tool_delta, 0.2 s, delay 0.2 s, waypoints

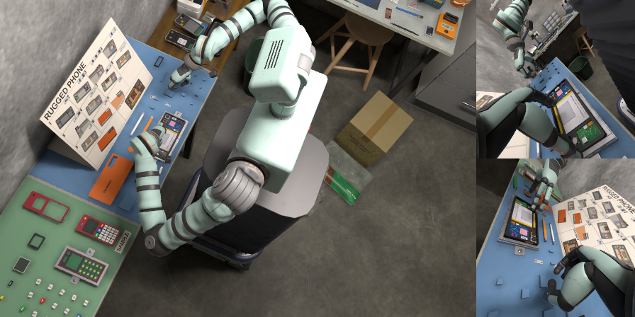R 30 1434 842, 0 100 0, -89 0 -46, 5, tips 14 27 91, 15 52 92, 5 36 62. L -27 1437 618, 1 100 2, -26 2 -97, 81, tips 13 10 104, 18 -84 106, 3 -88 105. Base. Camera 2297, 16 92 37, 98 -17 0

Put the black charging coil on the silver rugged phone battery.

R500500500500500500499t500500500i500500500m500500499 L469584496499499454500t500500500i500496499m500500500 B500500500
